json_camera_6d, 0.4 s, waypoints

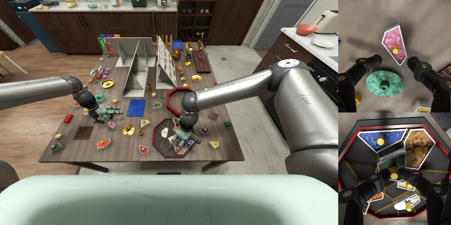R 80 155 664, -2 58 82, -68 59 -43, 8, tips 0 -15 144, 23 79 145, 0 11 146, -23 78 145. L -413 49 747, 2 54 84, -79 53 -32, 36, tips 0 28 145, 23 -102 129, 0 -26 146, -23 -102 129. Base. Head 0 56. Camera 725, 0 -56 -83
{"right": {"position": [0.080, 0.155, 0.664], "rotation": [0.736, 0.559, -0.382, -0.676, 0.594, -0.435], "gripper": 0.008, "thumb": [0.000, -0.015, 0.144], "index": [0.023, 0.079, 0.145], "middle": [0.000, 0.011, 0.146], "ring": [-0.023, 0.078, 0.145]}, "left": {"position": [-0.413, 0.049, 0.747], "rotation": [0.617, 0.653, -0.439, -0.787, 0.529, -0.318], "gripper": 0.036, "thumb": [0.000, 0.028, 0.145], "index": [0.023, -0.102, 0.129], "middle": [0.000, -0.026, 0.146], "ring": [-0.023, -0.102, 0.129]}, "base": [0.000, 0.000, 0.000], "head": [-0.002, 0.972]}

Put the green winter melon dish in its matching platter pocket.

{"right": {"position": [0.082, 0.155, 0.664], "rotation": [0.736, 0.559, -0.382, -0.676, 0.594, -0.435], "gripper": 0.000, "thumb": [0.000, -0.005, 0.140], "index": [0.023, 0.079, 0.145], "middle": [0.000, -0.005, 0.139], "ring": [-0.023, 0.078, 0.145]}, "left": {"position": [-0.410, 0.048, 0.747], "rotation": [0.616, 0.654, -0.439, -0.787, 0.529, -0.318], "gripper": 0.036, "thumb": [0.000, 0.028, 0.145], "index": [0.023, -0.103, 0.129], "middle": [0.000, -0.026, 0.146], "ring": [-0.023, -0.103, 0.129]}, "base": [0.000, 0.000, 0.000], "head": [0.001, 0.970]}
